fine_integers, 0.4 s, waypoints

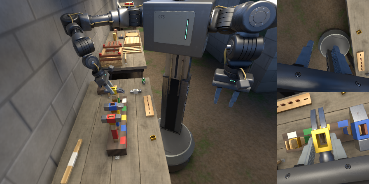R 417 -252 306, -20 35 -91, 87 50 0, 32. L 450 309 438, 0 0 -100, 1 -100 0, 40. Base. Camera 972 240 818, -70 -40 -59, -46 89 -5
41709,-25244,30616,-13802,-23974,-2979,3179,45022,30948,43782,31415,116,56,4034,0,0,0

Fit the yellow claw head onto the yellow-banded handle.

41690,-25188,29042,-13648,-23900,-2950,0,44997,30989,43784,31412,115,62,4034,-10,0,2
